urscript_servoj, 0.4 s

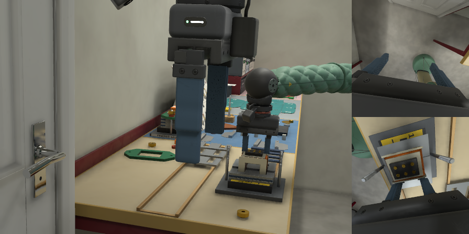R joints 118 66 -109 123 -78 89 -35, 620 -335 75, 0 1 -100, 100 0 0, 46. L joints -7 125 23 108 128 -91 28, 606 469 321, 0 0 -100, 0 -100 0, 110. Torso joints 479. Base. Camera 518 893 422, 26 -95 -19, -96 -27 4
servoj([2.0517, 1.1598, -1.9014, 2.1496, -1.3532, 1.5550, -0.6117]) # right
rq_move(149) # right
servoj([-0.1186, 2.1857, 0.4083, 1.8798, 2.2259, -1.5953, 0.4859]) # left
rq_move(0) # left
set_torso([0.479])
set_base([0.000, 0.000, 0.0000])

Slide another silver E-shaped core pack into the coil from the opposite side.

servoj([2.0547, 1.2326, -1.8987, 2.1299, -1.3682, 1.5906, -0.6953]) # right
set_base([0.000, 0.000, -0.0002])
